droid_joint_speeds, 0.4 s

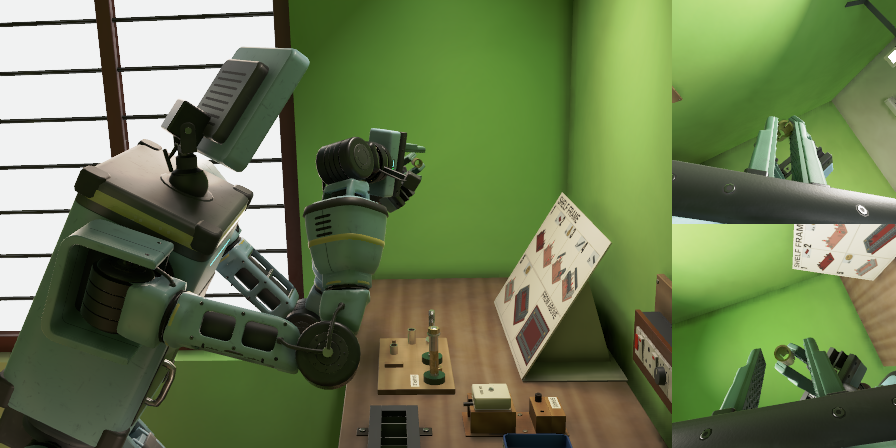R joints 98 7 -29 112 -130 76 111, 529 45 406, 56 81 -17, -15 -10 -98, 40. L joints 65 1 -6 127 -127 47 50, 526 88 398, 58 -66 48, -62 2 78, 14. Torso joints 386. Base. Camera 500 -1390 662, -8 97 -25, 100 7 -4

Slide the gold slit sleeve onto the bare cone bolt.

[0.00, -0.01, -0.02, 0.01, -0.04, 0.01, 0.03, 1.00, 0.00, 0.00, 0.00, 0.00, 0.00, 0.00, 0.00, 1.00, 0.000, 0.000, 0.000, 0.000]
